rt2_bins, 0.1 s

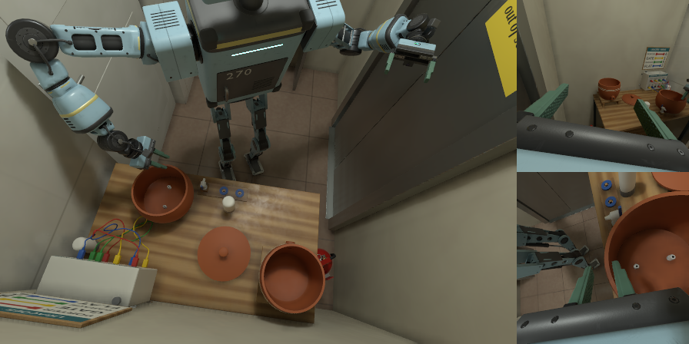R 241 -403 159, 16 54 -83, 88 -47 -13, 32. L 341 435 484, 72 -69 -7, -69 -70 -19, 110. Base. Camera 725 -266 1103, -32 19 -93, 34 94 7

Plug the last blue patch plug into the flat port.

0 129 132 121 128 128 128 181 128 128 128 128 128 128 0 128 128 128
